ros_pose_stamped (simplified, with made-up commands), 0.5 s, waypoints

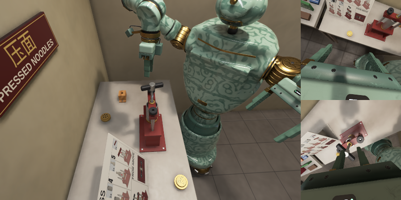R 435 -165 385, 12 4 -99, -88 -45 -12, 37. L 388 248 378, 44 -30 -85, -62 -78 -5, 110. Base. Camera 806 177 734, -52 -47 -71, -67 74 0
right_pose: {position: {x: 0.4352, y: -0.1646, z: 0.3847}, orientation: {x: -0.852, y: 0.521, z: -0.039, w: 0.049}}
right_gripper: {position: 0.0369}
left_pose: {position: {x: 0.3877, y: 0.2484, z: 0.3782}, orientation: {x: 0.904, y: -0.325, z: 0.268, w: 0.068}}
left_gripper: {position: 0.1100}
base: {forward: 0.0000, left: 0.0000, turn_left: 0.000}

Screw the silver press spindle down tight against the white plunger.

right_pose: {position: {x: 0.4109, y: -0.2135, z: 0.3877}, orientation: {x: -0.796, y: 0.592, z: -0.074, w: 0.105}}
left_pose: {position: {x: 0.3878, y: 0.2483, z: 0.3781}, orientation: {x: 0.904, y: -0.325, z: 0.268, w: 0.067}}
base: {forward: -0.0001, left: -0.0001, turn_left: 0.000}
